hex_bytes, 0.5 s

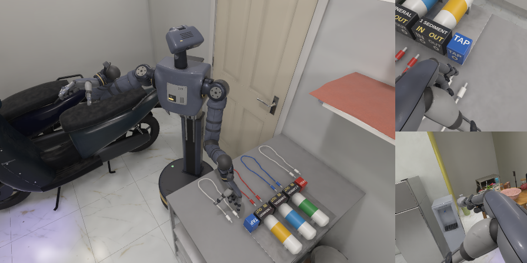R -538 560 821, -16 43 -89, -94 -35 -1, 96, tips 15 -12 123, 21 106 124, 4 106 125, -13 107 122, -28 104 102. L 150 966 530, -39 78 -48, -92 -37 15, 72, tips 15 12 123, 15 -106 124, 6 -44 75, -10 -40 66, -21 -39 60. Camera 1058, 1 67 74, 100 -1 0

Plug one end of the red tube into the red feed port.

8008008008008008000008008008008008008008008008008008008008008008004A428F49BE1D8CE3A9403800800800800800800800800800800800800800800800
